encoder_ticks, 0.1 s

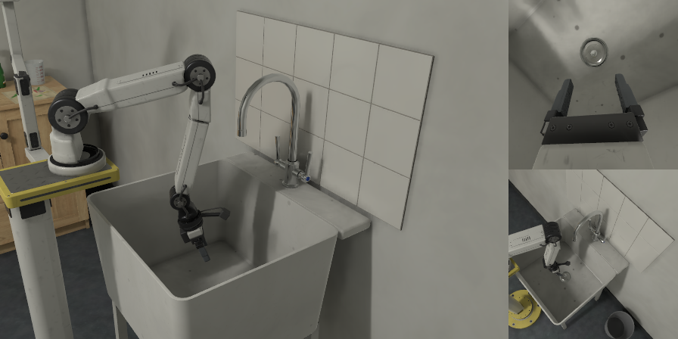R joints 26 69 125 1 -35 0, 392 -136 179, 31 -15 -94, -44 -90 0, 64. Camera -212 -1143 1004, 55 71 -43, 80 -60 3
2339,2834,3474,2054,1655,2045,64

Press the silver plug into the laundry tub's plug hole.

2339,2721,3569,2054,1674,2045,67
